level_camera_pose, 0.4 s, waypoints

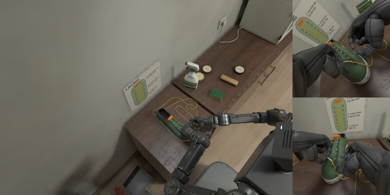R 175 1209 457, -65 62 -44, -62 -11 77, 4, tips 14 27 90, 15 52 92, 6 36 62, -8 34 55, -18 33 50. L 131 1210 429, -13 98 13, 54 18 -82, 0, tips 14 -32 90, 16 -44 91, 6 -37 55, -8 -35 48, -18 -34 44. Base. Camera 1295, -9 86 50, 99 10 0
R544802364435562456438489577004t500500500i500500500m500500500r500500500l500500500 L533803357487598513554518418000t500500500i500500500m500500500r500500500l500500500 B500500500

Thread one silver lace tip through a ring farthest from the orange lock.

R543799364434562458438487577004 L532802357487598512555517418000t501497498i501503499
